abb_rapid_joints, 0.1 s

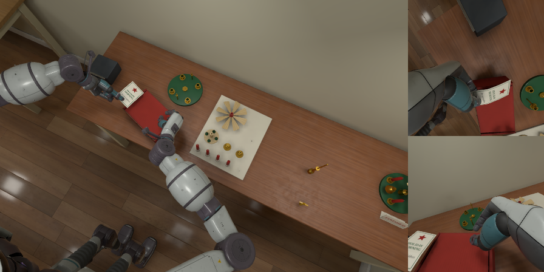R joints 75 44 -73 115 16 -58 121, 742 -20 950, 31 64 -70, 90 -43 0, 3, tips 22 41 153, 24 75 155, 9 55 93. L joints 89 56 -76 95 95 -72 130, 728 214 951, 7 -86 -50, 7 -50 86, 0, tips 22 -49 152, 25 -64 154, 9 -56 79. Torso joints 493. Base. Camera 428 -371 2057, 26 13 -96, 43 -90 0
T_ROB_R: MoveAbsJ [75.3,43.8,-73.4,114.7,16.1,-58.2,121.3], vmax, fine, tool0;
T_ROB_R: g_MoveTo 3.2;
T_ROB_R: Set_thumb [21.5,41.2,153.3];
T_ROB_R: Set_index [23.7,75.1,154.7];
T_ROB_R: Set_middle [8.8,54.5,93.4];
T_ROB_L: MoveAbsJ [89.1,56.1,-75.9,95.4,95.5,-72.3,130.5], vmax, fine, tool0;
T_ROB_L: g_MoveTo 0.0;
T_ROB_L: Set_thumb [21.8,-48.6,152.3];
T_ROB_L: Set_index [25.2,-64.4,153.6];
T_ROB_L: Set_middle [8.7,-55.9,78.9];
Set_torso [493.1];
Set_base [0.0,0.0,0.0];

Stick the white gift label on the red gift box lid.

T_ROB_R: MoveAbsJ [75.4,43.9,-73.3,114.9,16.1,-58.3,121.4], vmax, fine, tool0;
T_ROB_R: g_MoveTo 3.7;
T_ROB_R: Set_thumb [21.7,41.2,153.4];
T_ROB_R: Set_index [23.3,75.3,154.8];
T_ROB_R: Set_middle [8.8,54.5,93.5];
T_ROB_L: MoveAbsJ [89.6,52.2,-76.3,96.3,95.5,-72.6,131.7], vmax, fine, tool0;
T_ROB_L: Set_thumb [22.0,-55.4,150.3];
T_ROB_L: Set_index [26.1,-56.8,150.7];
T_ROB_L: Set_middle [8.7,-55.9,78.8];
Set_base [0.1,0.0,0.0];
